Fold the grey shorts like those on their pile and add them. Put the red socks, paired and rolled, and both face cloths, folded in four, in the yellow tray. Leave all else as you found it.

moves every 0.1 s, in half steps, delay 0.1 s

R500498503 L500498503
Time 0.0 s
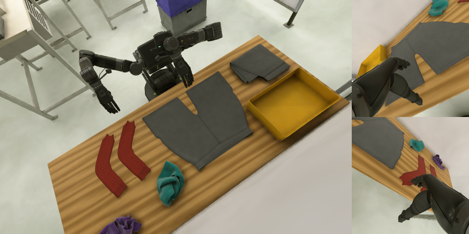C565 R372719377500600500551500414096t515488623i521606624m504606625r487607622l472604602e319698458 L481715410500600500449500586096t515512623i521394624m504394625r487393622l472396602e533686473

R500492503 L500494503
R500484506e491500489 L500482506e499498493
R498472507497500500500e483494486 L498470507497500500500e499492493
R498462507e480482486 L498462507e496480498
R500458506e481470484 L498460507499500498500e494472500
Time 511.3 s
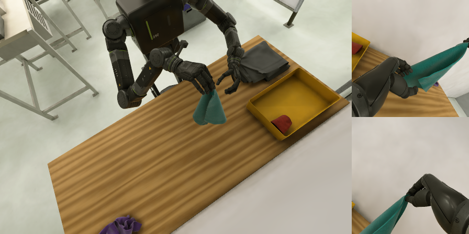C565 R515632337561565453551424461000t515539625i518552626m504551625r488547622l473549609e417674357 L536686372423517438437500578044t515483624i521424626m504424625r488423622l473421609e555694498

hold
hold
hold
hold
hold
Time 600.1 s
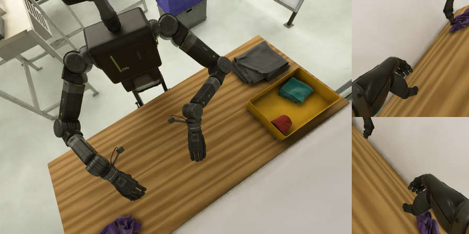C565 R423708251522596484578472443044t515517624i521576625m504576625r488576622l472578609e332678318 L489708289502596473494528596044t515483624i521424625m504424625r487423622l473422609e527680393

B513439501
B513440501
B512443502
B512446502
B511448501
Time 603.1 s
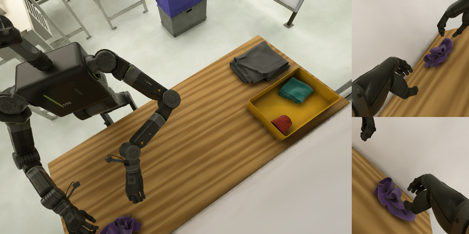C565 R375718213543582462561443445035t515523624i521572625m504572625r488573621l472575609e278696291 L426707249501596473497527596044t515483624i521424625m504424625r487423622l473422609e467679352

R520524502484510485500 L490496503502504499500
R520524499483510483500 L490496503500504500500
R519524497484510485500 L490496503500504500500
R519524494484512485500 L490494503500504500500
R519524492486512486500 L488494502500504500500
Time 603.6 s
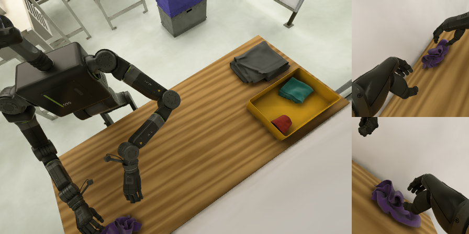C565 R381724211550568447547427450036t515522624i521572625m504572625r488573621l472575609e291708304 L424706250500597474501526597044t515483624i521424625m504424625r487423622l473422609e467679351

R516518491491508492500 L488494502500504500500
R512512490 L488494502500504500500
R511508488 L488494502500504500500
R511506488 L488496502500504500500
R512506487 L490496503500504500500
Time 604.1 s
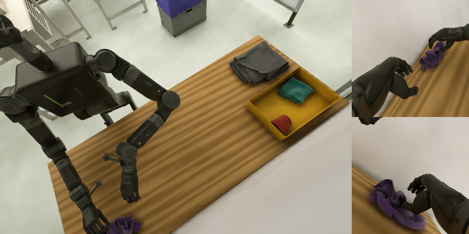C565 R385728208550565442542424451036t515522624i521572625m504572625r488573621l472575609e299709304 L421705250499597474505526597044t515483624i521424625m504424625r487423622l473422609e466679350

R512506487 L490494503501504502500
R512502487 L490494503
R512502487 L490496503500504500500
R514502486 L488496502
R512500487 L488496502502504499500
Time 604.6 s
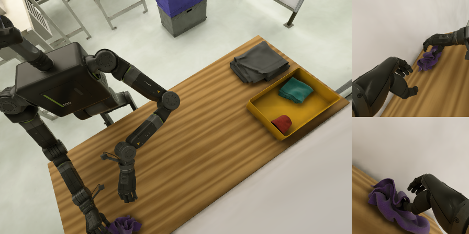C565 R389730204550565442542424451036t515522624i521572625m504572625r488573621l472575609e303707300 L418705250498597475508525596044t515483624i521424625m504424625r487423622l473422609e466678350

R511500485 L490496503
R511500485 L490494503500504500500
L488494502500504500500
R503496500 L490496503500504500500
L493496504
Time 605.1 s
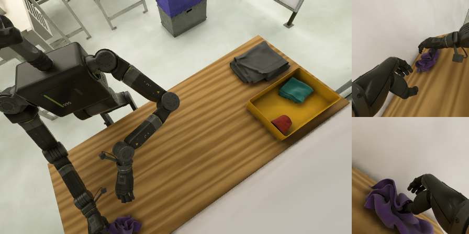C565 R392730201550565442542424451036t515522624i521572625m504572625r488573621l472575609e306705297 L416704251497597476512525596044t515483624i521424625m504424625r487423622l473422609e466678348

hold
R498498501
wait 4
L497496503
hold
hold
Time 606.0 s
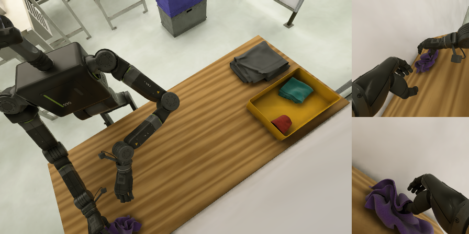C565 R392730201550565442542424451036t515522624i521572625m504572625r488573621l472575609e306705297 L415704251497597476512525596044t515483624i521424625m504424625r487423622l473422609e466678348

hold
R497500503t500505500i500495500m500495500r500495500l500495500
R495500504
R495500504t500505500i500495500r500495500l500495500
R497500505t500504500i500495500m500495500r500495500l501495500
R497500505t500504500i500495500r500495500l501495500
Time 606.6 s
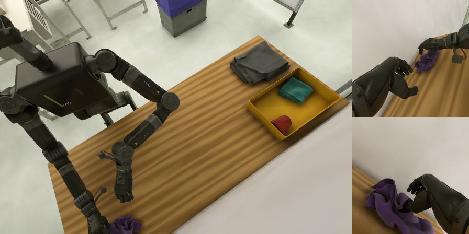C565 R391731201550565442542424451024t515527624i521566625m504567625r488567622l472568609e306705298 L415704251497597476512525596044t515483624i521424625m504424625r487423622l473422609e466678348

R495500504t500504500i500495500m500495500r500495500l500495500
R495500504t500504500i500495500m500495500r500495500l500495500
R497500505t500504500i500495500m500495500r500495500l500495500
Rt500504500i500495500m500495500r500495500l500495500
R495498504t500504500i500494500m500495500r500495500l500495500
